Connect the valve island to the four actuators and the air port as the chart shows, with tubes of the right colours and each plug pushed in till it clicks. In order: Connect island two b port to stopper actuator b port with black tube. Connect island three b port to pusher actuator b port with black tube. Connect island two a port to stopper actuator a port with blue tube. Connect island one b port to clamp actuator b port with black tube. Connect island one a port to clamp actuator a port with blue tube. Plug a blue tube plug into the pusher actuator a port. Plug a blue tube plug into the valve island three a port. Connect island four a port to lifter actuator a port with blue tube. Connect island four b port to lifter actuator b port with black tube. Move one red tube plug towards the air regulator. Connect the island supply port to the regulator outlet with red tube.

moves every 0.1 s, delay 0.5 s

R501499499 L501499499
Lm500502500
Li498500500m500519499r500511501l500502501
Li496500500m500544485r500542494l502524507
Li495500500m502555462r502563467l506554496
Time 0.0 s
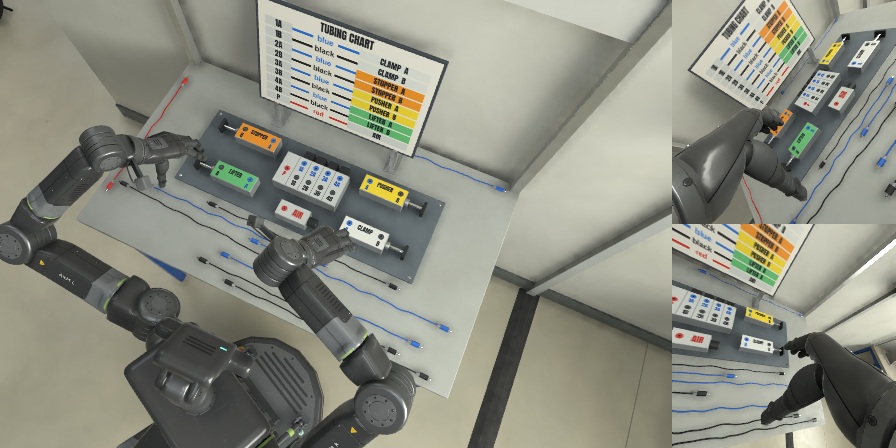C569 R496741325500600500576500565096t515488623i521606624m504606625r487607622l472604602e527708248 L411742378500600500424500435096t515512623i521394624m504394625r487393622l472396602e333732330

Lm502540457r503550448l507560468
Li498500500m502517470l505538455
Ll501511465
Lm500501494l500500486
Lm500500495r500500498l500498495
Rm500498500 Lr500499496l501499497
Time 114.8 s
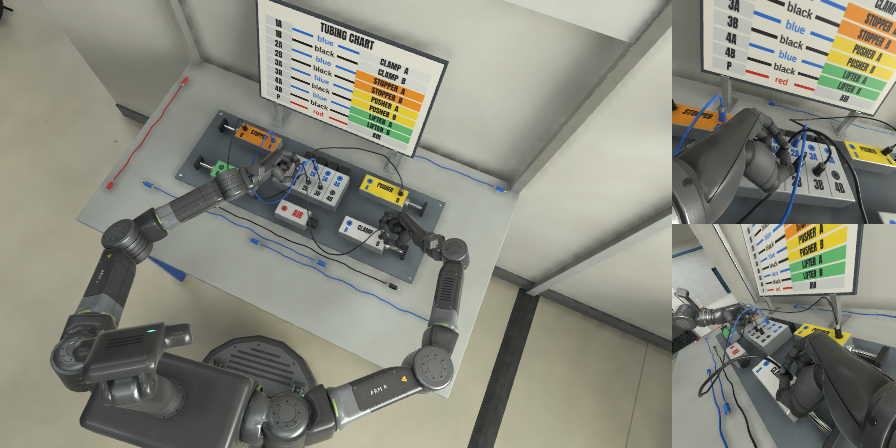C569 R535793356414552495492495600001t515535606i519557607m506545562r489544555l478542551e555760262 L479792404580560496491505400001t518465606i518444608m506454563r490457556l478458551e370774341

R501505499502500499500 L493505499502500501500
R501504499502499496500e499506501 L493505500502500506500
R501503500502499494500e499504499 L494505500502499510500
R501503500501500495500 L495504500501499508500
hold
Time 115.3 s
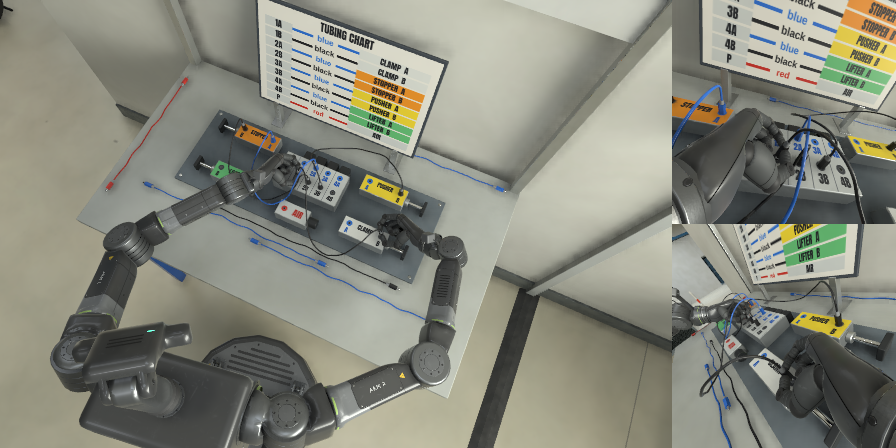C569 R535798356415551490492506599001t515535606i519557607m506545562r489544555l478542551e554762265 L478797403580560497491506401001t518465606i518443608m506454563r490457556l478458551e369777340

hold
hold
hold
hold
hold
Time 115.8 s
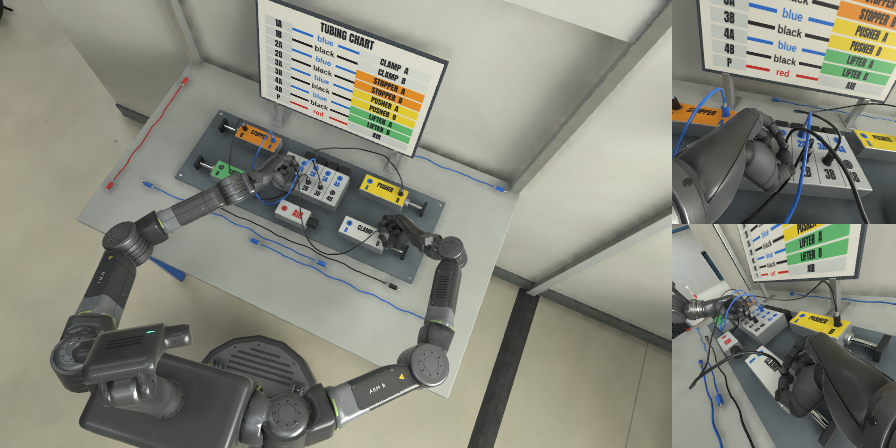C569 R536799356418556491491503600001t516534606i520556607m506545562r489544555l478542551e554763264 L477798403574567499490509401001t519465606i519443608m506454563r490457556l478458551e370775341

hold
hold
hold
hold
hold
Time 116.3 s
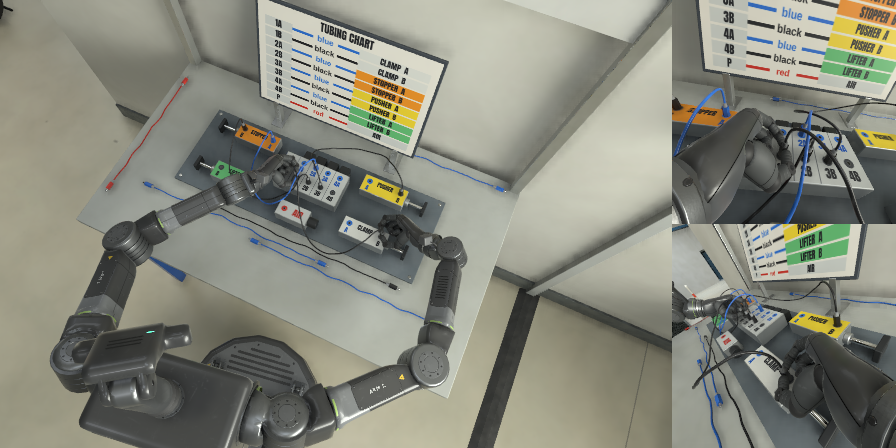C569 R536799356418556491491503600001t516534606i520556607m506545562r489544555l478542551e554763264 L477798403574567499490509401001t520465606i519443608m506454563r490457556l478458551e370775341

R500503499501500498500t501515492i503485489m500500501 L496505501501499503500t500483490i503516489
R500505499502500497500t501518490i503483487 L496506501503499505500t501480488i504519487
R500507498503500498500 L496508500503499504500
R501509498503500499500i504482487 L497510500502499502500
R501511499502500499500 L497512500502499501500t499480487
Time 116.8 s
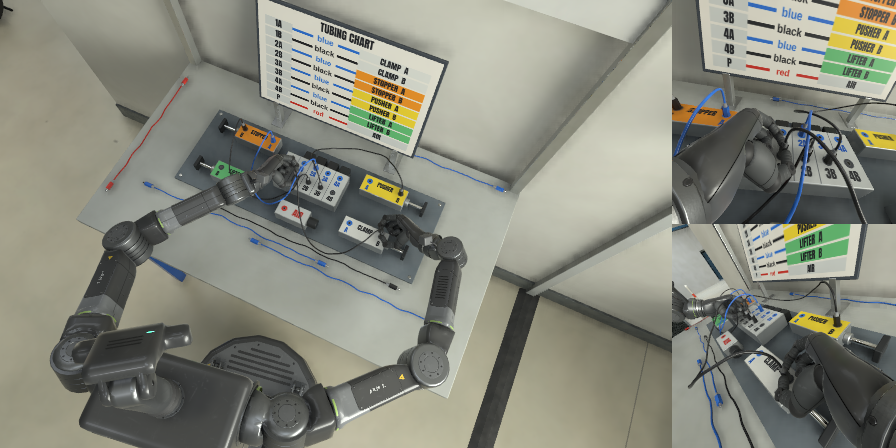C569 R536799356418556491491503600001t516534606i520556607m506545562r489544555l478542551e554763264 L477798403574567499490509401001t520465606i519443608m506454563r490457556l478458551e370775341

R501512499502500500500 L498513499502500501500
R501511499 L498514499501500501500
R500512499501501499500 L498514500501500501500
Rt503519489i503484490 L498514500
R500511499499500499500
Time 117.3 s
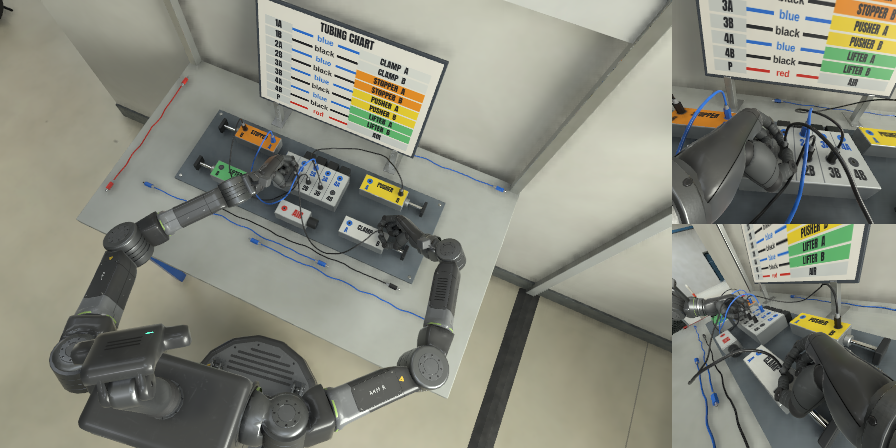C569 R535801356419558494491498600001t516534606i519556607m506545563r489544555l478542551e553764263 L477800403572570504491514401000t523464606i518443608m506454563r490457556l478458551e370776340

R500511499 L498513500498499500500
L498513500
hold
R500506499499500500500t500509496i502491495 L498509500t499483489i504517489m500501501l500501501
R499501499t499500500i500499500 L499502499499500500500t497492496i501507495m500501505r499500503l501502502
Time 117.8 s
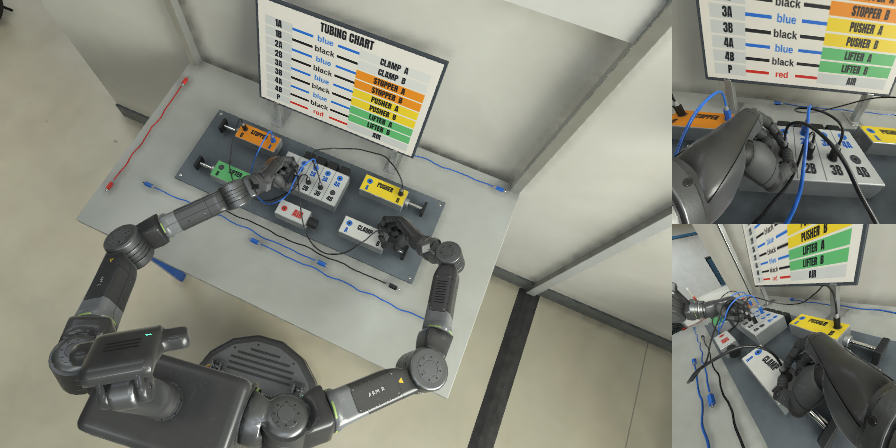C569 R535802356419559496492495600001t519535605i519557607m506545563r489544555l478542551e553765263 L477800403571570506490518402000t523464606i518443608m506454563r490457556l478458551e370777340

R498498499500500500500t499499500i499501500 L499499499500500500500t496504499i500495499m500502508r500504506l500501505
R498497499t500498501i499502500 L498498499t495508501i499490500m500501506r500503508l500502505
Rt500497501i500502499 Lt495510501i499490500l500501504
Rt500496501i500502499 Lm500500505r500500504l500501503
Rt499492500i499507500m500499504r500498504l500499503 Lt499502499i500499500l500500504
Rt498495500m500498507r500499504 Ll500500504
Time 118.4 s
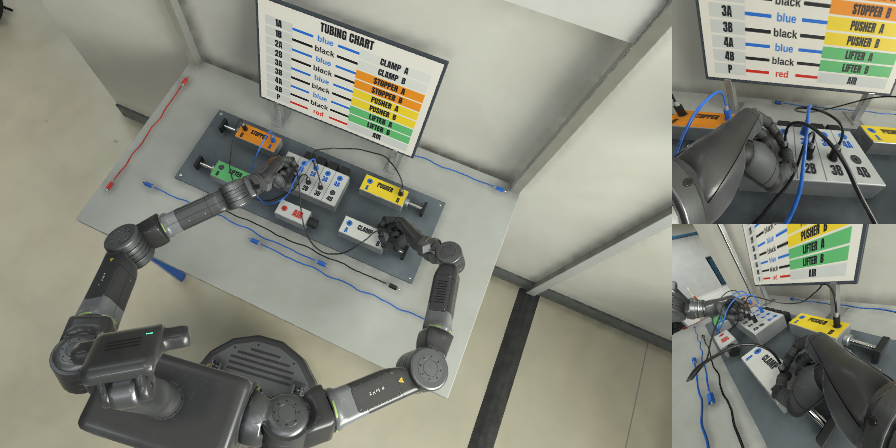C569 R536802356419558496491496600002t520535605i520558608m506545563r489544555l478542551e554765262 L477800403570571506490518402000t522464606i518443608m506456566r490457558l479459552e370777340

Rt498498501i499505501m500498507r501496505l501498506 Ll501500504
R500497500m500500506r500498505l500499503 L497496499l501500503
R502494500t499501500m500501504r500500504l500500503 L494490499
R505486500m500501503r500501503l500500502 L490480499e490488505
R509477499r500500502 L486471498l500500499
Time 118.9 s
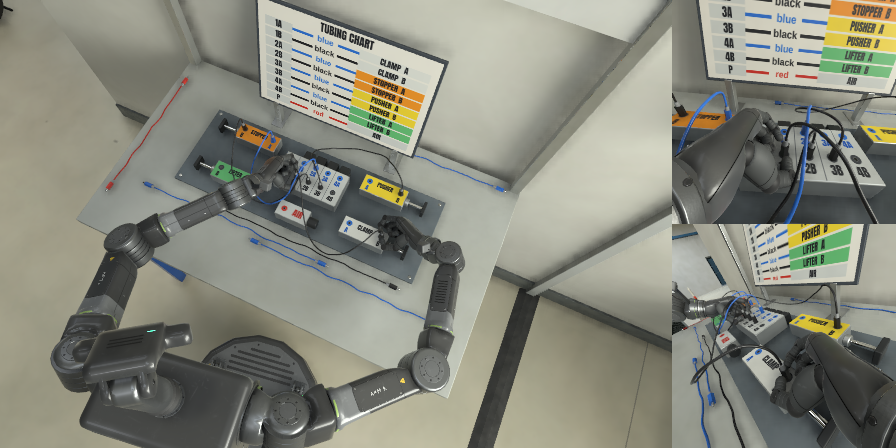C569 R535801356419558496491495600011t519527606i518564607m506544565r490542558l478541552e554765262 L476800403571570506491518402014t517474606i518433607m506457574r490460566l478461559e370777340

R513468500r500500502l501500501 L482464496500500501500l500500498
R515462500500500499500r500500502l501500501 L478460493500500502500
R516461499500500497500r500500501 L474464488499500505500l500500498
R516465497500501493500 L469472481499499509500e475477503
R513475494499502489500l500499501 L466482473498499513500e475477501
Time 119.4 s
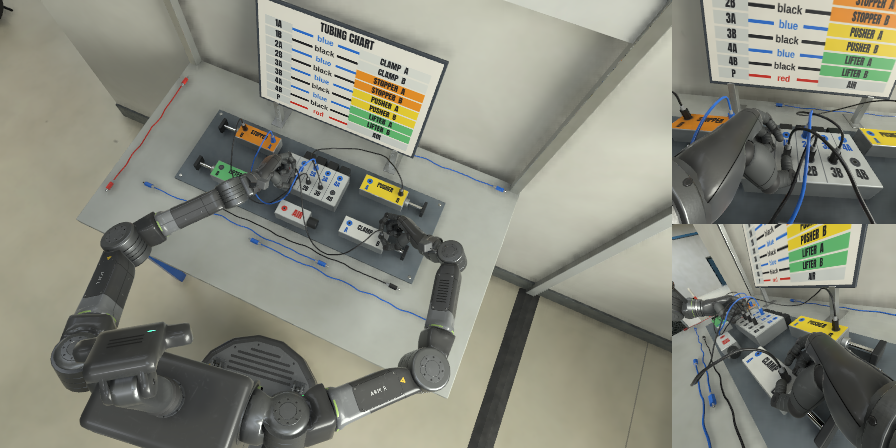C569 R537798356419558496491495599013t517527606i518567608m506544574r490541564l478540558e554763262 L474795403571570506491518402013t517473606i518433607m506457575r490460566l479461562e365773341

R511485492499503485500 L464491467498499517500e477479499
R509491491499503483500 L463496463498499519500e480479499
R509494491499504482500 L462497462498498520500
R509494491499504481500e506485483 L461498463497498520500
R509495491499504481500 L462497464497498520500
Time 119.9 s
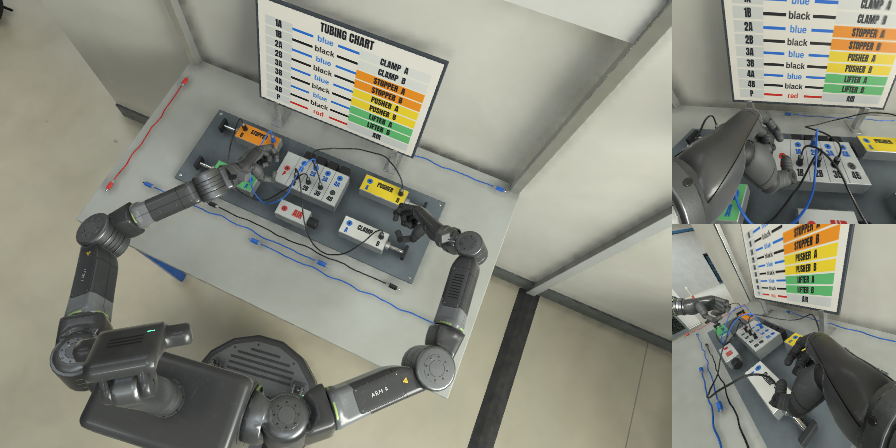C569 R546781356423564497492496600013t517527606i518567608m506544574r490541566l479540559e556755262 L460778397564577507491516402013t517473606i518433607m506457575r490460566l479461560e353763343

R508495491499503481500 L462498463497498520500
R508495491500503481500 L462498463497498520500
R508495491499503481500 L462498464497498519500
R508496491499504482500 L464498465497498519500e495481499
R508496491499504482500 L469499469498498517500e496475499
